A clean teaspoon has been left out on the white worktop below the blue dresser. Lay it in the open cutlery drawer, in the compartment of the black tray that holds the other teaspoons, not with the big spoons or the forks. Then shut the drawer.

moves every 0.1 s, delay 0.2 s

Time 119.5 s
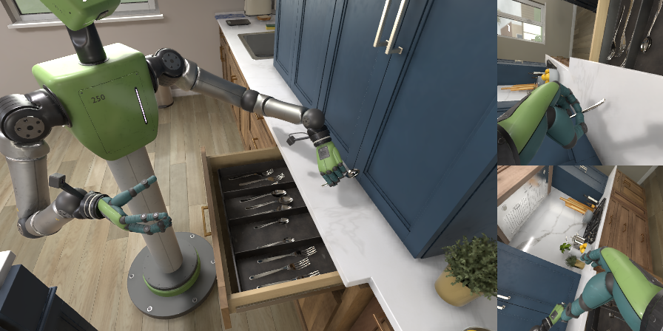C542 R446620354590484540542512410096t515488623i521606624m504606625r487607622l472604602e329678380 L571665409558580487521500598000t518461605i519447606m507456566r490458559l478459553e501640504

L449501485501495504500t501498500i501503499r500500501
L446501484500495504500t501497499m499500501
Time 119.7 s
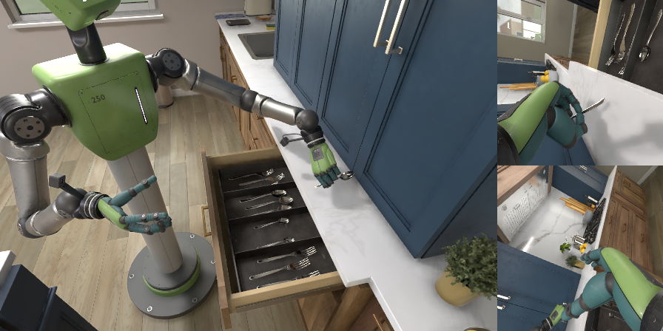C542 R446620354590484540542512410096t515488623i521606624m504606625r487607622l472604602e329678380 L564665407557581489519500598000t518461606i519447607m507457568r490459560l478460555e499641506

L443503484500495504500
L445506484501495505500i500504498l500500501
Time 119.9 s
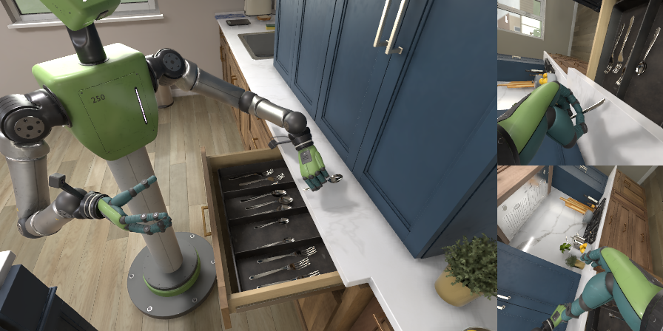C542 R446620354590484540542512410096t515488623i521606624m504606625r487607622l472604602e330678380 L553665404556583491515500599000t518461606i519447607m507457568r490459561l479460555e498643506

L448514485501495508500r500500501
L453525486501495511500m500500501
